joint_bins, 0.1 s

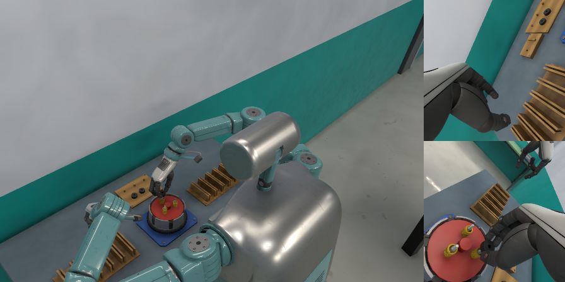R joints 97 22 -92 94 103 -53 -23, 461 32 146, 0 0 -100, -1 100 0, 18, tips 15 30 125, 24 63 125, 6 62 126. L joints 84 82 -66 138 61 -78 37, 429 333 203, 7 26 -96, -97 25 -1, 21, tips 15 -22 125, 15 -72 126, 6 -43 74. Torso joints 280. Base. Camera -261 653 1142, 50 -61 -62, -72 -69 9

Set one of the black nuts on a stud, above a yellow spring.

127 128 128 128 127 129 128 9 128 128 128 128 128 128 128 128 128 128 128 128 128 128 128 128 55 128 128 128 128 128 128 128 128 128 128 128 128 128
